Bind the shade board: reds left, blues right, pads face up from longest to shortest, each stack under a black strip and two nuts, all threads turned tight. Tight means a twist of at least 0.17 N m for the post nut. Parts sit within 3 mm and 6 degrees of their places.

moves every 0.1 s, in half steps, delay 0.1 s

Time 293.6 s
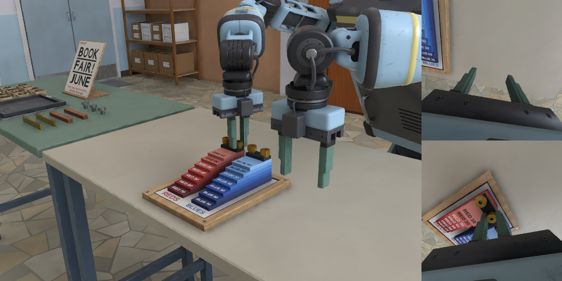C519 R513586488500600500590500543021e534511559 L536577412500600500568500427066e613523409

hold
hold
R500498500500494500500
R500490500500456500500
R500482500500416500500
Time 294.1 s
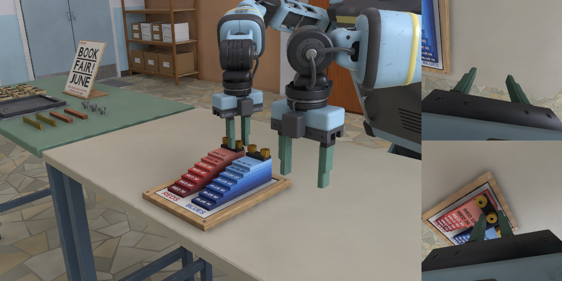C519 R513585488500600500584500555027e533511559 L536577412500600500568500427066e613523409

R500482500502398499500e498500504
R500484500502396499500
R497490499502396499500
R497498502502396499500
R496502505500396500500
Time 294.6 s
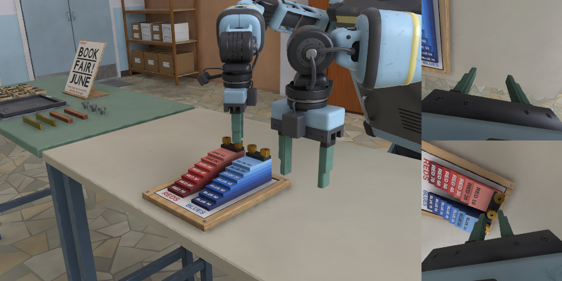C519 R512582488500600501501499600027e532513561 L536577412500600500568500427066e613522409

R494500506499394498500
R494500506501394497500
R493500507502396499500
R492500510502396499500
R491502511502394499500
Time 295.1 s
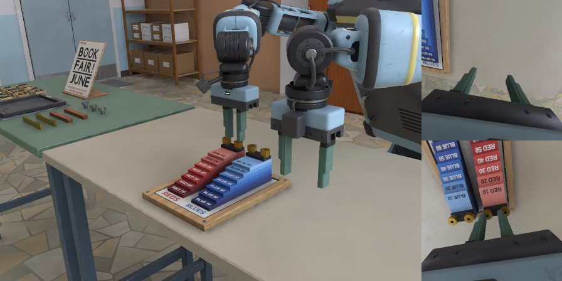C519 R511582490500600500416500555027e530517564 L536577412500600500568500427066e613522409

R489502512500394500500e494502513
R491500511499394498500
R489498509502396499500
R489502509502396499500
R489500509501394497500
